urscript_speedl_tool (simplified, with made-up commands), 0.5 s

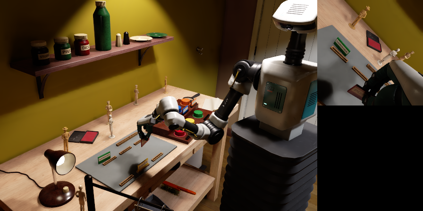R -49 668 1092, -2 99 10, -87 -7 50, 0, tips 15 39 125, 24 53 126, 6 54 125, -10 42 56, -22 41 51. Base. Camera 1684, 1 42 91, 100 -2 0

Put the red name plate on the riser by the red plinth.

speedl(in_tool([0.000, 0.000, 0.000, 0.00, 0.00, 0.00]), a=5)
rq_move(255)
set_thumb([0.000, 0.000, 0.000])
set_index([0.000, 0.000, 0.000])
set_middle([0.000, 0.000, 0.000])
set_ring([0.000, 0.000, 0.000])
set_little([0.000, 0.000, 0.000])
set_base([-0.252, -0.078, 0.012])
